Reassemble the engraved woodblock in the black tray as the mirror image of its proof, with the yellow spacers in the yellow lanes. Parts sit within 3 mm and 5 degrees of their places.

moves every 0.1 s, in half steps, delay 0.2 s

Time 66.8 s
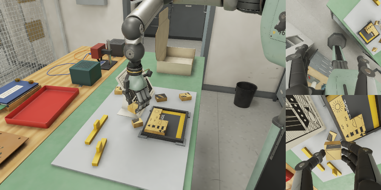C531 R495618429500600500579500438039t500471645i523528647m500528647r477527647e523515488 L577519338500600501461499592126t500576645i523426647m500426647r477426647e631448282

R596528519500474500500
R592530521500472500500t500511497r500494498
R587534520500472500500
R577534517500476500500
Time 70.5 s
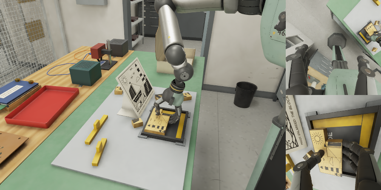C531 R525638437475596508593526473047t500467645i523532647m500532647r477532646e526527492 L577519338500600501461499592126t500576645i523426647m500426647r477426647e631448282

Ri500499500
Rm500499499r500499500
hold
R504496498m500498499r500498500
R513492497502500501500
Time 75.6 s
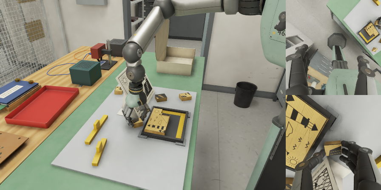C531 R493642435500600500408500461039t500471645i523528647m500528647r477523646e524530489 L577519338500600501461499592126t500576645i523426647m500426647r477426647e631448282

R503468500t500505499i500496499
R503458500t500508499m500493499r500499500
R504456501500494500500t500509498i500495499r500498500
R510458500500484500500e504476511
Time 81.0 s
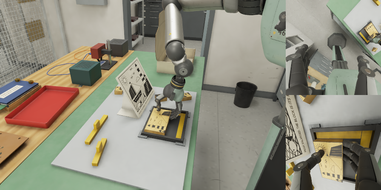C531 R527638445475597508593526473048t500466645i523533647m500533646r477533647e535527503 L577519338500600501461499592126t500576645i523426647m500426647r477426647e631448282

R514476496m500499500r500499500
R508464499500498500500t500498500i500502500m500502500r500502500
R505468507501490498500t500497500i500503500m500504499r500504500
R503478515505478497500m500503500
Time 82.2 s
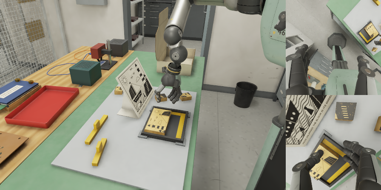C531 R527630461484599504587512548053t500464645i523534646m500534647r477534646e555520520 L577519339500600501461499592126t500576645i523426647m500426647r477426647e631448282

R496498564507408488500e546498517
R495498563505408488500e541500516
R496502559502416488500e528500510
R496504551500426490500e516498506
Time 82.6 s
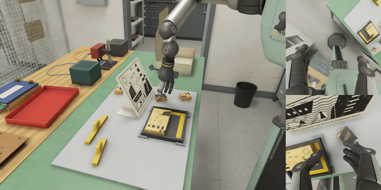C531 R525630475493600502538501593053t500464645i523534646m500534647r477534646e567519526 L577519338500600501461499592126t500576645i523426647m500426647r477426647e631448282

R498508537499444494500
R498508522500464497500
R500506510501482498500
hold
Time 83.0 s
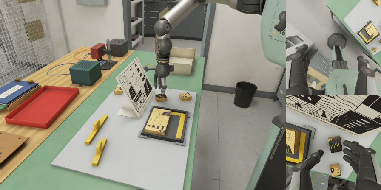C531 R524631486500600499484501599053t500464645i523534646m500534647r477534646e571519528 L577519339500600501461499592126t500576645i523426647m500426647r477426647e631448282

hold
R507514498
R511532496502500501500
R508536496
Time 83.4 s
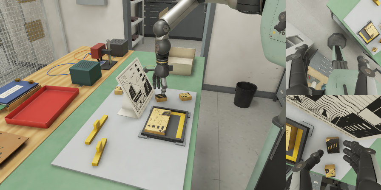C531 R524632488501600500476501597053t500464645i523534646m500534647r477534646e571519528 L577519338500600501461499592126t500576645i523426647m500426647r477426647e631448282

R503532497t500502500i500498500m500498500r500499500
R501524498t500505500i500495500m500495500r500495500
R501512498m500495500
R504504498t500505500i500495500m500495500r500495500
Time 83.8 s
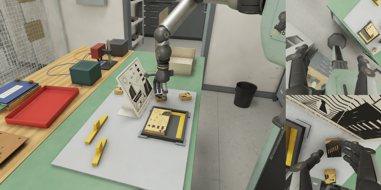C531 R525640487500600500476500597052t500464645i523534646m500534647r477534646e566519526 L577519338500600501461499592126t500576645i523426647m500426647r477426647e631448282

Rt500505500i500495500m500495500r500495500
R503498500t500503500i500499500m500498500r500499500
Rt500510497i500495499m500495499r500495499
R503496500t500518495i500492498m500491498r500492498
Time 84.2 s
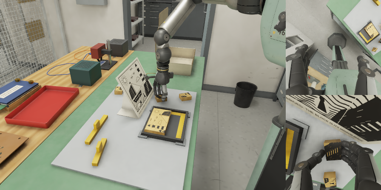C531 R525641487500600500476500597042t500469645i523529647m500529647r477529646e565519525 L577519338500600501461499592126t500576645i523426647m500426647r477426647e631448282

R503480500t500519494i500491498m500490497r500491498
R503462497499502502500i500490498m500489497r500490498
R504450485499510502500t500516495
R507446472500522500500t500515496i500491498m500490498r500491498
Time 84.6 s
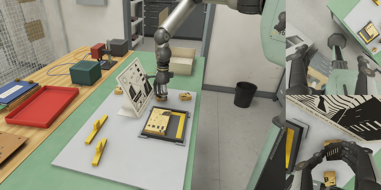C531 R525640488500600500476500597038t500472644i523528646m500528647r477528646e566519526 L577519338500600501461499592126t500576645i523426647m500426647r477426647e631448282

R509454448500542500500t500514496m500491498
R513470425500560500500i500492498r500492498
R514484408500574500500t500513496
R515494401500580500500m500492498
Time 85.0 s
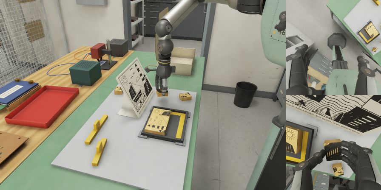C531 R526630481499600500494500600038t500471644i523528646m500528647r477528646e569518527 L577519339500600501461499592126t500576645i523426647m500426647r477426647e631448282

R516498399498584499500t500513497r500493499
R517498400498584499500e408506445
R519498399498584499500
R517496400500584500500
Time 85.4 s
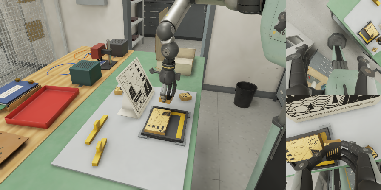C531 R528628463499600500543500590039t500471644i523528646m500528647r477528646e553520520 L577519338500600501461499592126t500576645i523426647m500426647r477426647e631448282

R519498402498584499500
R516498399498586499500
R516500402498582499500
R515506409500576500500
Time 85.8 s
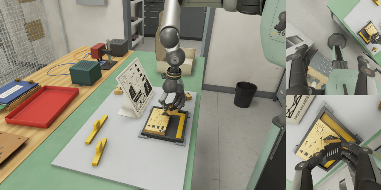C531 R532628438500600500592500540039t500471645i523527646m500527646r477528646e534522503 L577519338500600501461499592126t500576645i523426647m500426647r477426647e631448283

R515512422500566500500t500513497i500493499e452516411
R511516449500546500500
R506516471497528500500
R505508488
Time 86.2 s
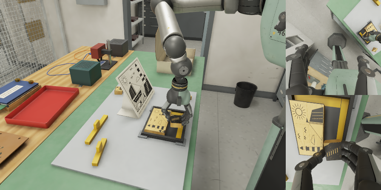C531 R535630419500600501599500485039t500471645i523527646m500527646r477528646e520526482 L577519338500600501461499592126t500576645i523426647m500426647r477426647e631448282

R501500498500502500500t500512497m500493499
R502498501i500494499
Rr500494499
hold
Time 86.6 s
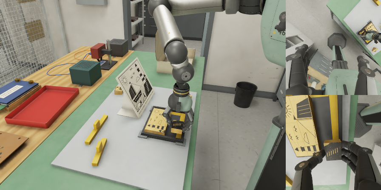C531 R536632415501600500596500472039t500471645i523527647m500528647r477528646e519528478 L577519338500600501461499592126t500576645i523426647m500426647r477426647e631448282

R499502502
R496508502500502500500
R499520502
R501526498t500507498i500496499m500496499r500496499
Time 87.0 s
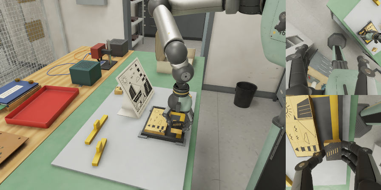C531 R536632415501600500596500473039t500471645i523528647m500528647r477528647e519528478 L577519338500600501461499592126t500576645i523426647m500426647r477426647e631448282

R501526496t500502500i500499500m500499500r500499500
R502522494t500499500i500501500m500501500r500501500
R501512496
R501504498
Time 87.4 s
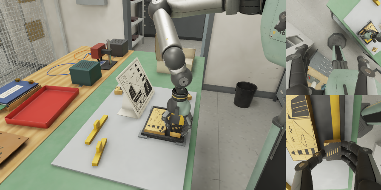C531 R535638414501600500596499472040t500470645i523528647m500528647r477528647e519531477 L577519338500600501461499592126t500576645i523426647m500426647r477426647e631448282

hold
Rt500498500i500503500m500503500r500503500
Rt500497500i500504500m500504500
Rm500504500r500503500
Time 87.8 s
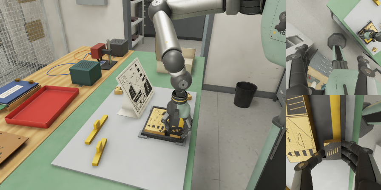C531 R535639414501600500596499472042t500469645i523529647m500529647r477529647e519532476 L577519338500600501461499592126t500576645i523426647m500426647r477426647e631448282

Rt500499500i500503500r500503500
R504500501501500506500m500503500
R506496499505500519500
R508492499510500532500
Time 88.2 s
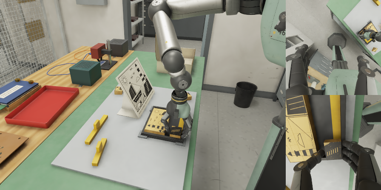C531 R535639414500600500596500472047t500467645i523532647m500532647r477532647e519532476 L577519338500600501461499592126t500576645i523426647m500426647r477426647e631448282

R510492498510500535500e477510418
R506494499507500529500m500500501e478496417
R492496501504500517500
R479498506r500499500e495484493
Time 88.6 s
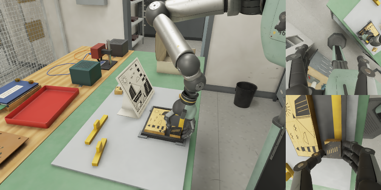C531 R536638414480598506594521472048t500467645i523533646m500533646r477533646e516534466 L577519338500600501461499592126t500576645i523426647m500426647r477426647e631448282

R475500511i500499500m500499500
R475502508m500499500
R485500503r500499500
R492500501m500499500
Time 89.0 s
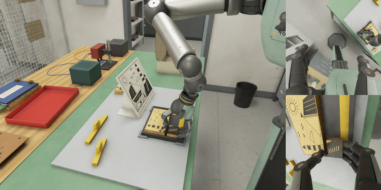C531 R531637415475597507593526472048t500467645i523533647m500533647r477533646e514531462 L577519338500600501461499592126t500576645i523426647m500426647r477426647e631448282

hold
hold
Ri500499500
Rr500499501
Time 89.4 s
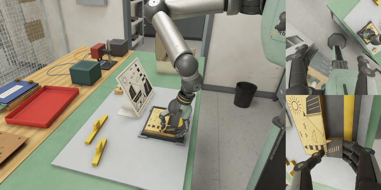C531 R529638415475597507593526473048t500467645i523533647m500533647r477532646e514530464 L577519338500600501461499592126t500576645i523426647m500426647r477426647e631448282

R503498500i500498500m500498500
R510494498
R514488496i500499500m500499500
R513474497
R510466503500498500500t500498500i500502500m500502500r500502500e495470493
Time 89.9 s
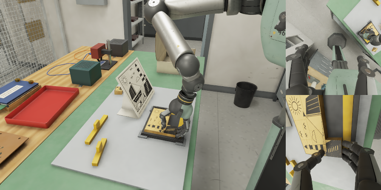C531 R530637414475597507593526473046t500467645i523531647m500532647r477532647e514530463 L577519338500600501461499592126t500576645i523426647m500426647r477426647e631448282

R511470515503488497500t500496500i500503500m500503500r500503500e498466506
R515480533507474495500i500503500r500503499
R523488560509454492500
R529492581512438489500
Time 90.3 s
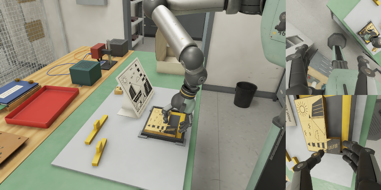C531 R532631415476597507594525476049t500466645i523533647m500533647r477533647e513525462 L577519338500600501461499592126t500576645i523426647m500426647r477426647e631448282

R533496592513430487500r500501500
R535498593512428489500
R533500589510430488500
R532500584509432489500e613502630
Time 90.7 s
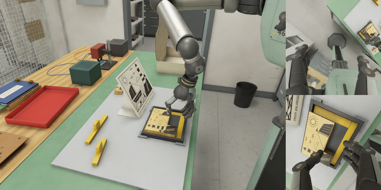C531 R538630431481598505596518520053t500464645i523534647m500534647r477534646e520523484 L577519338500600501461499592126t500576645i523426647m500426647r477426647e631448282

R530498579508434491500e627502620
R530498579508434491500e632496601
R529498578505436491500
R529498581505436491500
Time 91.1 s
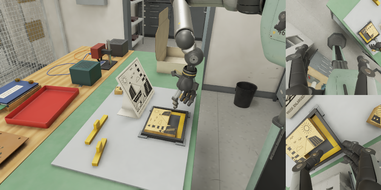C531 R544630450487599503575508566053t500464645i523534647m500534647r477535646e544522513 L577519338500600501461499592126t500576645i523426647m500426647r477426647e631448282

R529498581504434493500
R532500584504430493500e623472536
R532500581502430491500e602466521 Le499500502
R532502581502432491500e582460511
